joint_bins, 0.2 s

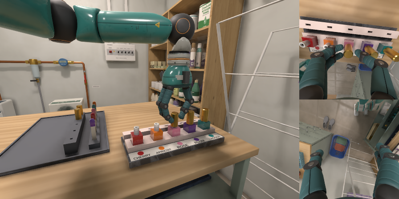R joints 156 -13 116 111 50 98 27, 329 -270 377, 0 0 -100, 0 100 0, 126, tips 0 -75 146, 12 74 147, -12 74 147. L joints 79 67 -67 97 -89 87 27, 482 267 97, 0 0 -100, 94 -34 0, 28, tips 0 23 145, 12 -22 147, -12 -22 146. Torso joints 483. Base. Head 45 14. Camera 174 66 239, 68 69 -25, 71 -70 0

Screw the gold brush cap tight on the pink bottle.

128 128 128 128 128 128 128 255 128 128 128 128 128 128 128 128 128 127 128 129 127 128 129 206 43 128 125 128 128 132 128 128 131 128 128 128 128 128 128 128
